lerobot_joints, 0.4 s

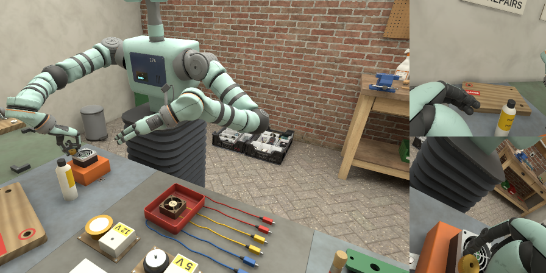R joints 80 21 -65 54 152 -119 -63, 479 -12 101, 0 -1 -100, -88 48 0, 6, tips 7 25 103, 24 51 105, 6 36 57. L joints 11 59 4 124 100 -64 69, 435 230 218, 1 -82 -58, -100 -1 0, 73, tips 13 4 105, 18 -82 106, 4 -82 105. Torso joints 284. Base. Camera 889 740 544, -78 -44 -45, -50 86 3
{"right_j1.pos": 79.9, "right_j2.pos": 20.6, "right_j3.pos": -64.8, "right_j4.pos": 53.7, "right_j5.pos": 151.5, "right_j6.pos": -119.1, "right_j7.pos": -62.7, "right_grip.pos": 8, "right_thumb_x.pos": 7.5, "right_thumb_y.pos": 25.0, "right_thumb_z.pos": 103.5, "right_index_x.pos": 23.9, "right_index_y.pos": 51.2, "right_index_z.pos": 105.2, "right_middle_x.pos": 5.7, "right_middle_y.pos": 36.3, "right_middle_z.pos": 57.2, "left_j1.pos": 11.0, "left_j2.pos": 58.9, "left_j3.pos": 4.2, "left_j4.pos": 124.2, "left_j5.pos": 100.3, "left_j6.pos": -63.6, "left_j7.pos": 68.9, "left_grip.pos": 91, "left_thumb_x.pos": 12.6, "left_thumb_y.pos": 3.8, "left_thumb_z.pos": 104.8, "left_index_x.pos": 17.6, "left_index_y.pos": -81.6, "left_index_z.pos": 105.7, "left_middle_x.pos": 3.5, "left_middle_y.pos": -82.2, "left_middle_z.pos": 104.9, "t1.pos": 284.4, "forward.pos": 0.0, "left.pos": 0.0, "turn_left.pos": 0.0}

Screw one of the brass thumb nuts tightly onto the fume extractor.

{"right_j1.pos": 69.9, "right_j2.pos": 36.3, "right_j3.pos": -60.6, "right_j4.pos": 83.1, "right_j5.pos": 122.1, "right_j6.pos": -78.0, "right_j7.pos": -26.9, "right_grip.pos": 0, "right_thumb_x.pos": 20.4, "right_thumb_y.pos": 45.7, "right_thumb_z.pos": 95.8, "right_index_x.pos": 16.7, "right_index_y.pos": 30.0, "right_index_z.pos": 95.0, "right_middle_x.pos": 5.7, "right_middle_y.pos": 36.3, "right_middle_z.pos": 54.0, "left_j1.pos": 10.8, "left_j2.pos": 58.7, "left_j3.pos": 4.3, "left_j4.pos": 123.9, "left_j5.pos": 100.6, "left_j6.pos": -63.5, "left_j7.pos": 68.4, "left_grip.pos": 91, "left_thumb_x.pos": 12.7, "left_thumb_y.pos": 3.8, "left_thumb_z.pos": 104.8, "left_index_x.pos": 17.6, "left_index_y.pos": -82.3, "left_index_z.pos": 105.2, "left_middle_x.pos": 3.6, "left_middle_y.pos": -82.0, "left_middle_z.pos": 104.9, "t1.pos": 285.1, "forward.pos": 0.1, "left.pos": 0.0, "turn_left.pos": 0.0}
